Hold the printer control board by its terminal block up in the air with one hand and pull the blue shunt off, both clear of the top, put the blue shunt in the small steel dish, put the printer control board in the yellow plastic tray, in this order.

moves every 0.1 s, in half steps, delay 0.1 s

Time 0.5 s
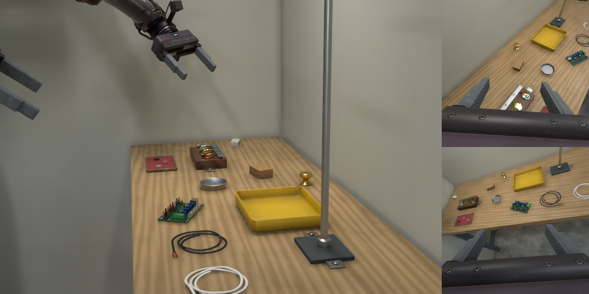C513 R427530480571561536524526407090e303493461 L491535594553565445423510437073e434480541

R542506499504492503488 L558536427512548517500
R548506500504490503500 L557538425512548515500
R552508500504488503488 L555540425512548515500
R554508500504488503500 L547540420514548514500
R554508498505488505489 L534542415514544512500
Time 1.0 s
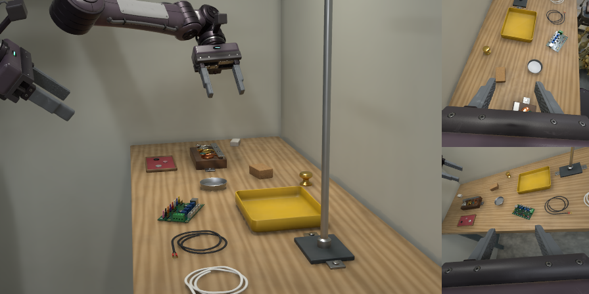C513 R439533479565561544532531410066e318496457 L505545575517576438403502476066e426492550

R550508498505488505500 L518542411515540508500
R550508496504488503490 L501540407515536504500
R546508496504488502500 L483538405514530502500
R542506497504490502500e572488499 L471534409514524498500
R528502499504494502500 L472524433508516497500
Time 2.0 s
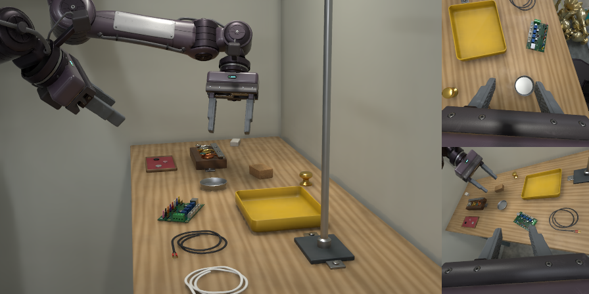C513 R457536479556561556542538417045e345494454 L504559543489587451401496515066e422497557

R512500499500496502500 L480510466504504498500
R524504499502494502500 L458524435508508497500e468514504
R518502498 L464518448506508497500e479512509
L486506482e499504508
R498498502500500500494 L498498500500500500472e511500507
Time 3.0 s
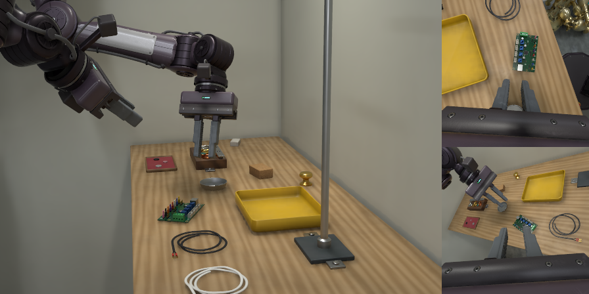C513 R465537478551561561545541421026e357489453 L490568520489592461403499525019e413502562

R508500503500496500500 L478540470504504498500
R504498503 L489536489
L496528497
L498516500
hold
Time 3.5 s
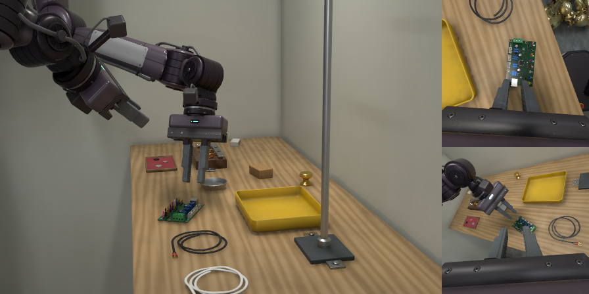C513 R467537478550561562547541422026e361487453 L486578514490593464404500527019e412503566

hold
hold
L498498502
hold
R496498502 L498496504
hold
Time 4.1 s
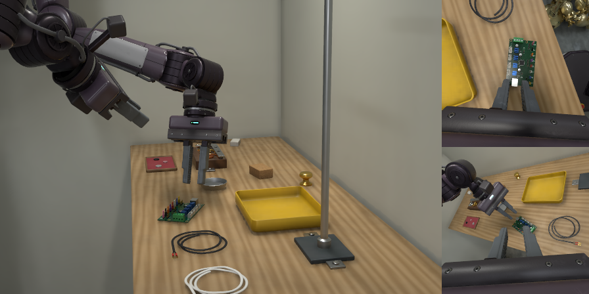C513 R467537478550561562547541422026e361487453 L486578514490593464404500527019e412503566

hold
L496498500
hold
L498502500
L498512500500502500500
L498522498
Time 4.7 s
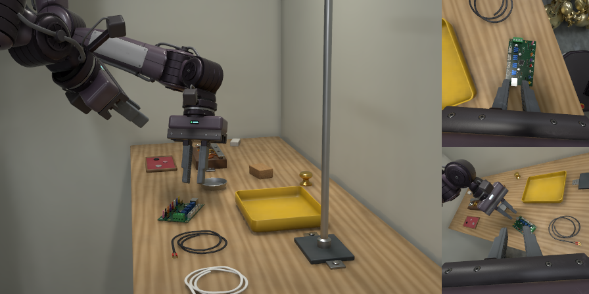C513 R467537478550561562547541422026e361487453 L486578514490593464404500527019e412503566

L500524498
L500524500
L498522502
L496518502
L496514500
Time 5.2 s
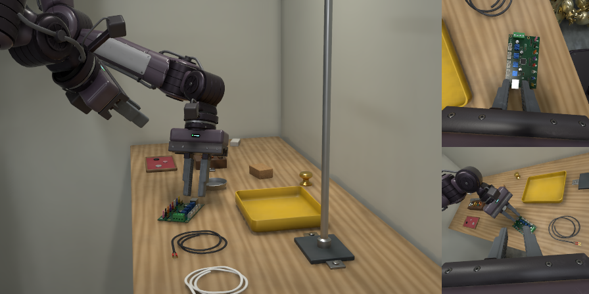C513 R467537478550561562547541422026e361487453 L486585513489593464404500528019e416503567

L498510500
hold
hold
L498498500500500500481
hold
hold
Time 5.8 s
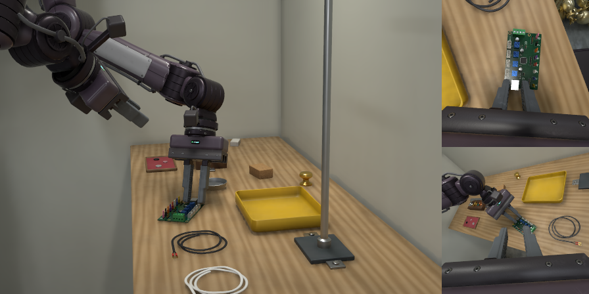C513 R467537478550561562547541422026e361487453 L486588513489593464404500528019e417503568

hold
hold
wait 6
L498496500
hold
hold
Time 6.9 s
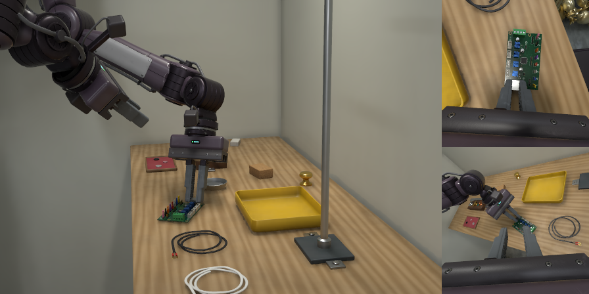C513 R467537478550561562547541422026e361487453 L486588513489593464404500528011e417503568

R500500502496498500500 L498482500
R504504500490496499500 L498464500
R510506499483494496500 L500446498500502498500
R512510501477492497500 L503434492500506496500
R516512498471490495500 L523434473501518492500
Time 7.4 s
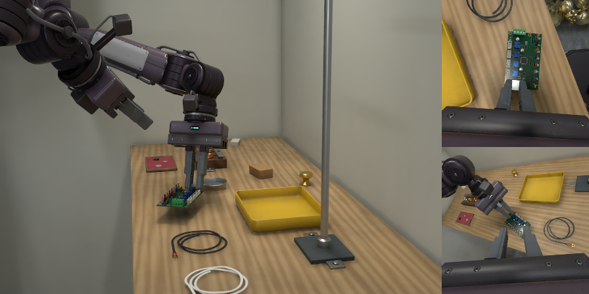C513 R469539478548567557551531420026e363485453 L486577513490593464405502530011e412503565

R520514496467488496500 L539442455500530486500e555480489
R524518495465488496500 L546450448502536484500
R524516497465488494500 L542458447502540486500
R520514500467488496500 L526458451505540489500
R516512498471490495500 L511460460505534493500
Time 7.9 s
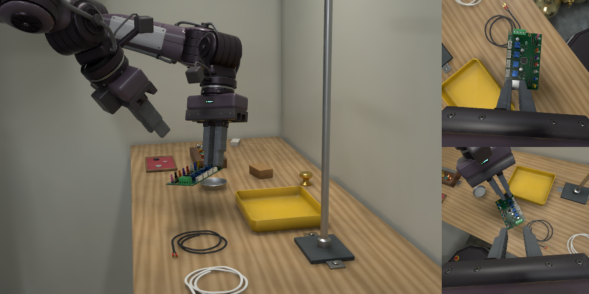C513 R476544476546580538562503421026e369481453 L497564498491595470421511561011e428496561

R516516502477492495500 L504464467504528498500
R519520508483494496500 L499470476504522500500
R520520512490498499500 L500478482502516500500
R516518512e530484515 L501484490502512500500
R511514511 L500490496
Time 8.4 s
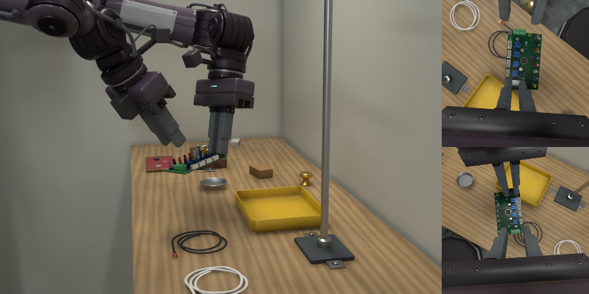C513 R482550478546584529565491425026e375479456 L499557492487596476435510575011e435489556

R505508507 L496494500500502500500
R500502504 L494496501
hold
hold
hold
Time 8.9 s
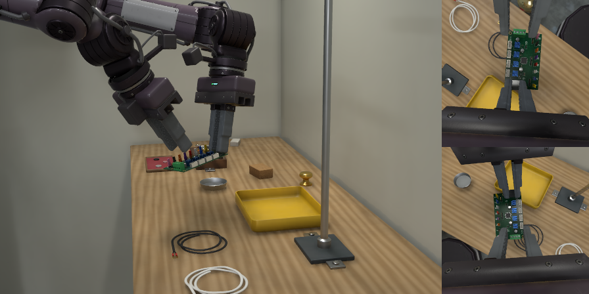C513 R483551479546584529565491425026e377478458 L498557492486596476436510576011e435489556

R498510502
R498522504e517488506
R498524504e517486506
R500520500e517488510
R498516502e517490510
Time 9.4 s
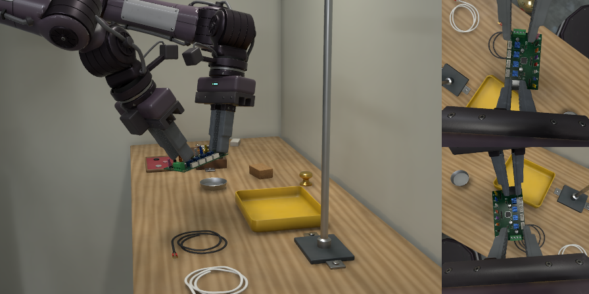C513 R484557479546584529565491425026e379477458 L499557492486596476436510576011e435489556

R498510500e515492510
R496506500e511494509
Re509494507
hold
R496498500500500500474
hold
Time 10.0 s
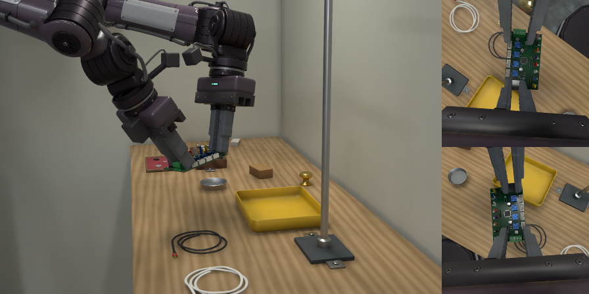C513 R484559479546584529565491424026e380476459 L498557492486596476436510576011e435490556

hold
hold
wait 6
R494496501
hold
hold
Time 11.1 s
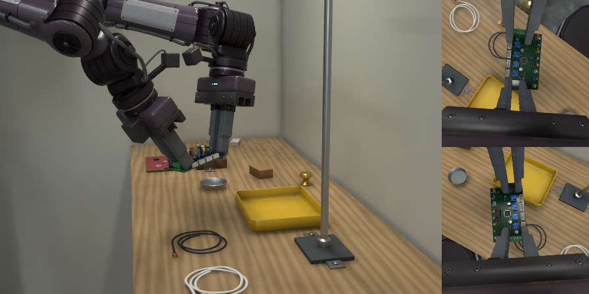C513 R484559479546584529565491424019e380476459 L498557492486596476436510576011e435490556

hold
L498498500500500500510
L498498500500500500508
R496496502
L496498502
L494488503
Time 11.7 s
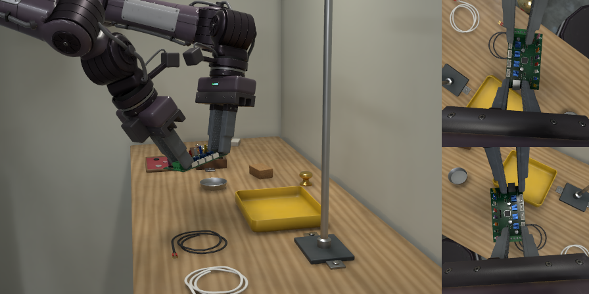C513 R484559480546584529565491425019e380476459 L499557492486596476436510576019e435489556

L492470501
L484464502497500504496
L469474508488502514500
L461486513482502520494
L463494510482502520500
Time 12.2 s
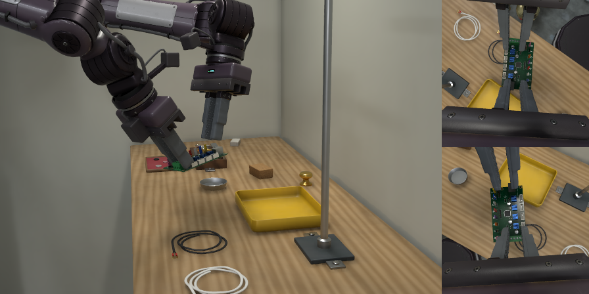C513 R484559479546584529565491425019e380476459 L494551493480593470435510576008e431491553

L469498508486502518500
L475500507490502513500
L484498504493502509500
hold
L496498502
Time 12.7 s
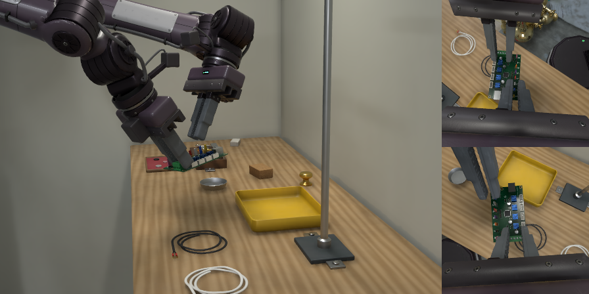C513 R484559480546584529565491425019e380476459 L489551494467586461435510575008e428490549

hold
hold
hold
L498506500e518496512
L500516498500500498500e522498517
L500516500e520498516
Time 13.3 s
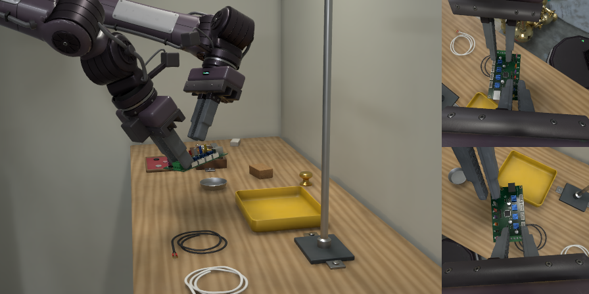C513 R484559479546584529565491424019e380476459 L489552495467586461435510576008e429490550

L498512502
L498504502
hold
L496498500
L496498500500500500492
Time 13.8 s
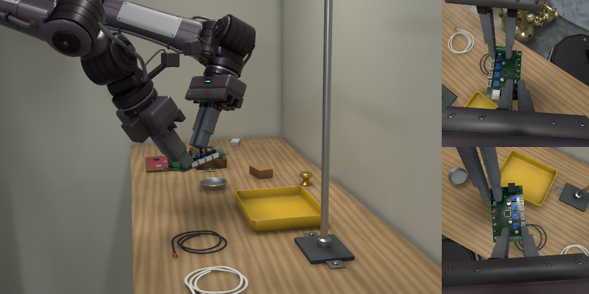C513 R484559480546584529565491425019e380476459 L489555495468586461435510575008e431490552

hold
hold
hold
L496496500
hold
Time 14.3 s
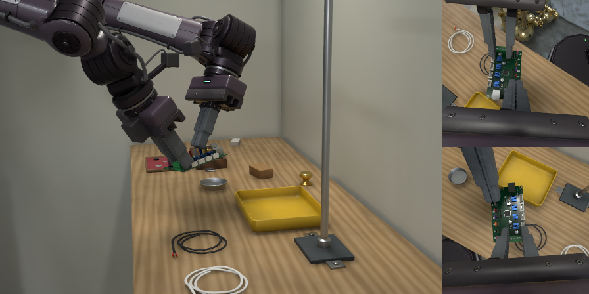C513 R484559480546584529565491425019e380476459 L489555495468586461435510575000e431490552

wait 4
L494496499
hold
hold
L496496500
hold
L496494500502500498500
L494492501503500496500
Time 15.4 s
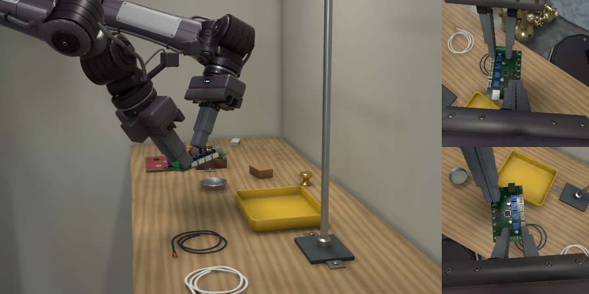C513 R484558479546584530565491425019e380476459 L489555495468586461435510575000e430491552

L494490499505498493500
L494490499
L494490499504500498500
L494488499
L494486499502500500500
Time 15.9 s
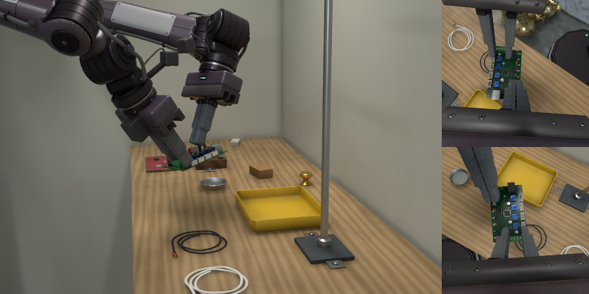C513 R484558480546584530565491425019e380476459 L489554495472589465435510575000e428492552

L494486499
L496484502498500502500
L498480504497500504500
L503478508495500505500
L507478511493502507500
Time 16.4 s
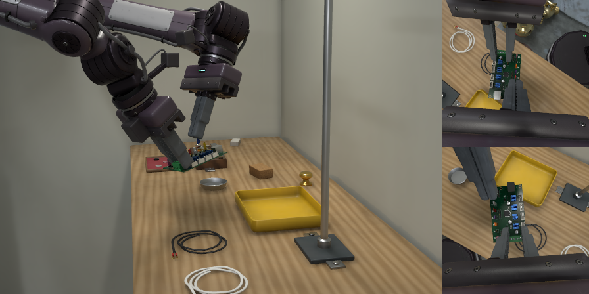C513 R484559480546584529565491424019e380476459 L488550495470588464435509575000e427490549

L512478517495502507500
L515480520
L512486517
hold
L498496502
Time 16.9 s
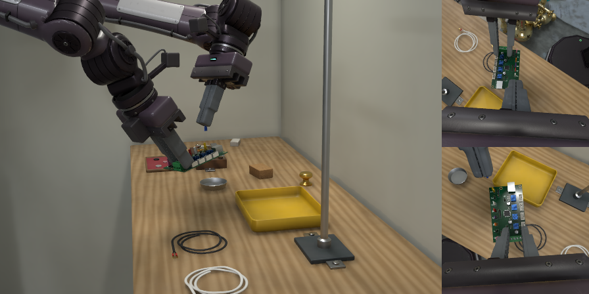C513 R484559480546584529565491425019e380476459 L492545499467586461435509575000e430488548

hold
hold
L502500516504492498500
L506508536509484495500
L503524556512472497500
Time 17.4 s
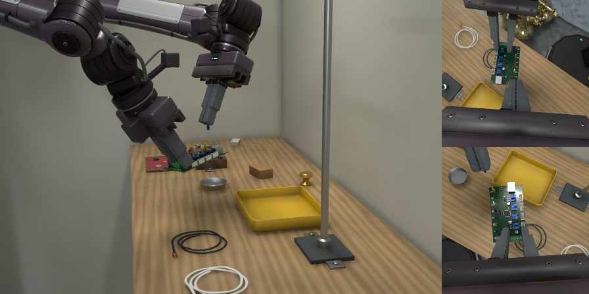C513 R484559479546584529565491424019e380476459 L494546502471588463431507572000e428490549

L500540570512462499500
L500552583514454498500
L501556589514450498500
L499556589514450498500
L498554587514452498500
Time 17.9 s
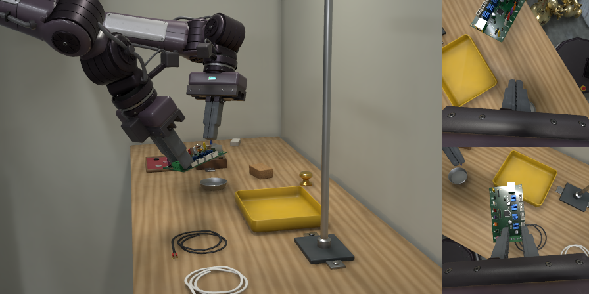C513 R484559480546584529565491425019e380476459 L494559523486593465409501540000e419498557

L499554577514458498500
L498552565512464499500e485518558
L497548545508474497500e496512549
L497544525504486498500
L497534510
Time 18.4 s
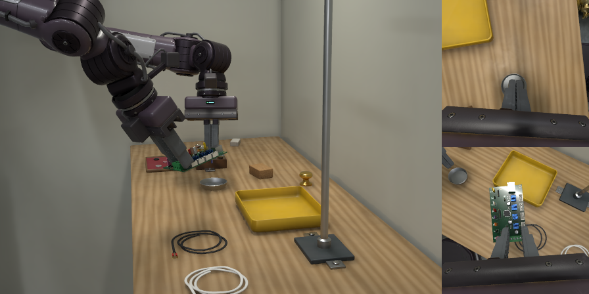C513 R484559480546584529565491425019e380476459 L494574540498596472400500508000e411505572

L496524502
L498512500500500500500
hold
L498496500
hold
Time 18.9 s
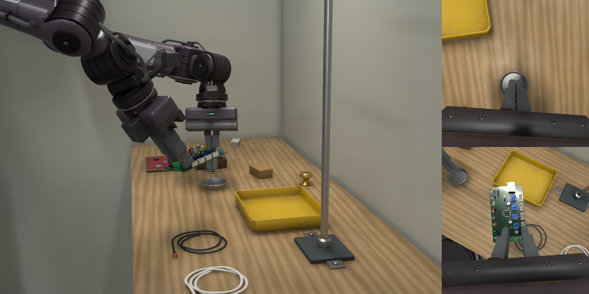C513 R484559480546584529565491425019e380476459 L495579541498596472400500507000e412505575

L496498498
L498508498
L498518498
L498522498
L498520498
L498516500
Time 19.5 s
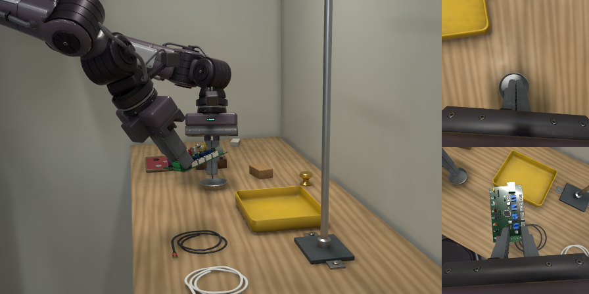C513 R484559480546584529565491424019e380476459 L495583540498596472400500507000e413505576

L498512500500500500512
hold
hold
hold
hold
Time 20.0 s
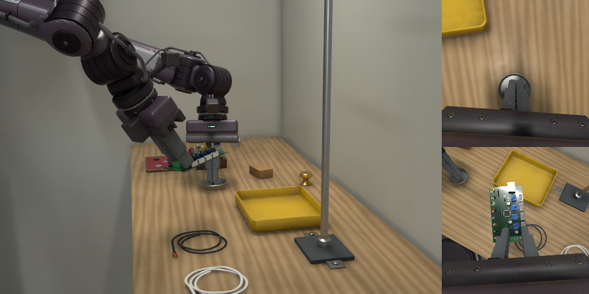C513 R484559480546584529565491425019e380476459 L495586540498596472400500507001e414505577

hold
hold
hold
L496482500500500500503
L496462498
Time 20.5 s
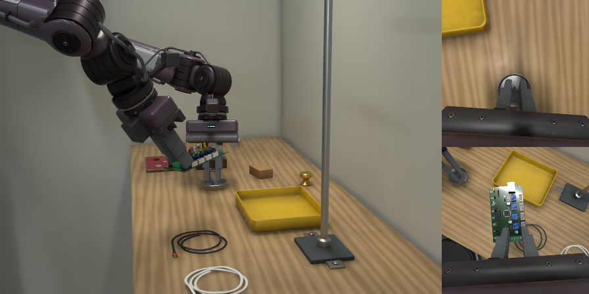C513 R484559480546584529565491425019e380476459 L495584540498596472400500507015e414505576

L497440494500502498500
L498424486500506498500
L502424464498518498500
L505430437498532498500
L507436423498538498500
